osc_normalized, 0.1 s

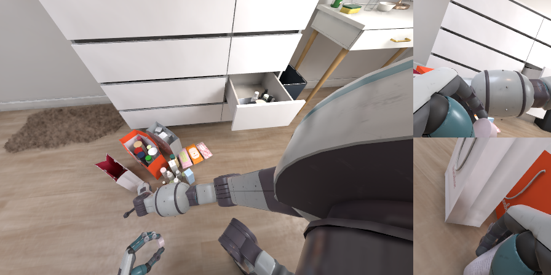R 721 13 53, 0 0 -100, 91 -42 0, 38, tips 22 28 153, 31 85 155, 5 87 155. L 426 96 296, -23 -86 -46, -85 41 -34, 32, tips 21 -31 153, 29 -84 154, 5 -82 155. Camera 284 -57 1024, 36 -45 -82, -78 -62 0

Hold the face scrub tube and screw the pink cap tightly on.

[-0.002, 0.004, 0.037, 0.014, -0.006, 0.007, 0.62, 0.000, 0.000, 0.000, 0.000, 0.000, 0.000, 0.000, 0.000, 0.000, 0.003, 0.001, 0.007, -0.014, 0.007, 0.007, 0.72, 0.000, 0.000, 0.000, 0.000, 0.000, 0.000, 0.000, 0.000, 0.000]
